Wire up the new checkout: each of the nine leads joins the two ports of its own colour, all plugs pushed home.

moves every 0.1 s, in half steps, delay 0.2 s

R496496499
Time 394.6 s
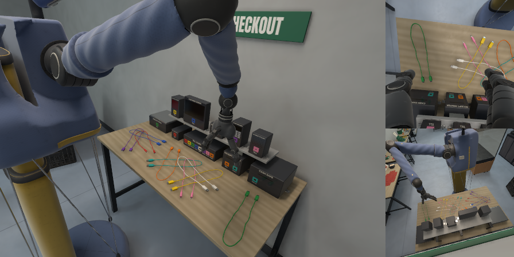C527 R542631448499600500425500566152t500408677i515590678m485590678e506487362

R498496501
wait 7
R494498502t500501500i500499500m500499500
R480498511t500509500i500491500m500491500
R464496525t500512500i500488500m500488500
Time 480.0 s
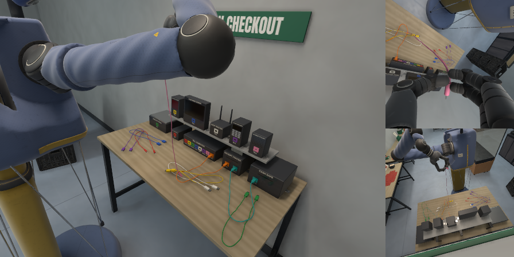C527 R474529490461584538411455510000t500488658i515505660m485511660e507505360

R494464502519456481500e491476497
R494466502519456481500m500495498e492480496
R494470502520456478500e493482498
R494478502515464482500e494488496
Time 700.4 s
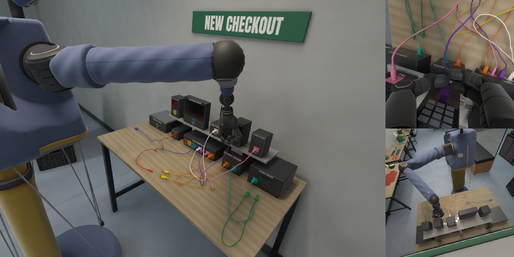C527 R564646501519598496419518555000t500486659i515504660m485512661e525520407

R501494504t500510495i500493496m500491496
R504494507t500512493i500491494m500489494
R508494510m500488494
R510496511
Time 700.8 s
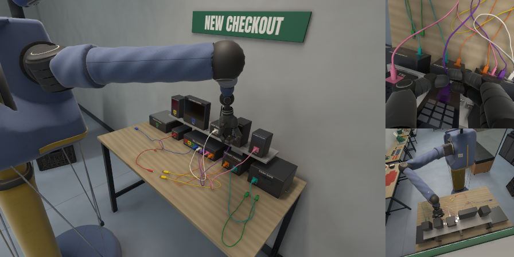C527 R564646502519598496419518555000t500488658i515504660m485513661e525520407

R511496513
R511494515e502494518
R511494515
hold
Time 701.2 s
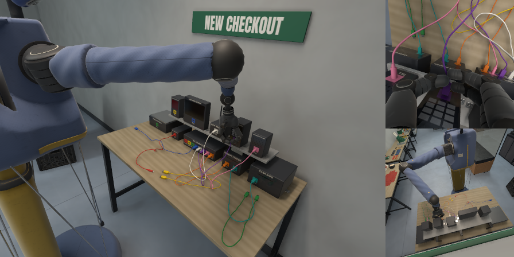C527 R565646502519598496419518555000t500488658i515504660m485513661e525520409

R506494513
hold
hold
R503494509t500509494i500494495m500490494
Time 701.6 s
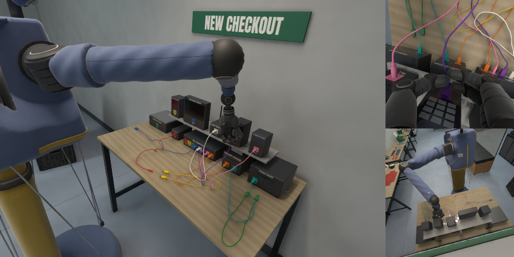C527 R566646502519598496419518555000t500488658i515504660m485513661e525520410

R500494506t500497499i500507499m500501497
R497494505t500485500i500521500m500513499
R495492504t500480502i500521500m500516499
R494490502t500479503i500522501m500516501
R491488499t500488502i500512500
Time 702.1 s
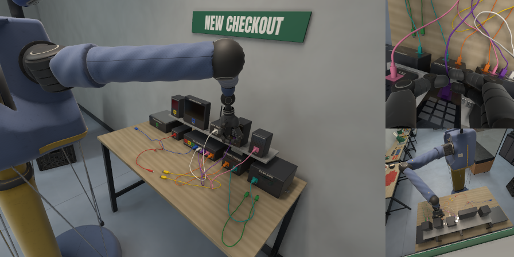C527 R566646503519598496419518556013t500481657i515515659m485519660e525519409

R488480496t500497500m500504500
R486472490i500502500m500501500
R477470474502502506500t500503499
R465474457503502514500
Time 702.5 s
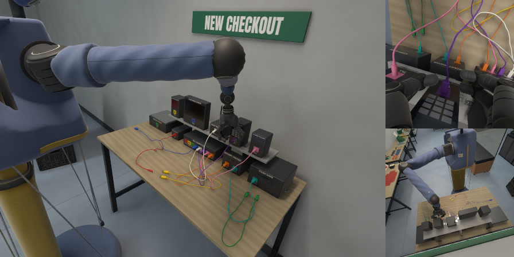C527 R564643503520598496419518555042t500466660i515530660m485531660e525518407

R458478438504502518500
R453482423502502518500e483512417
R452490408503502520500e477516406
R454498399502502518500e472522404
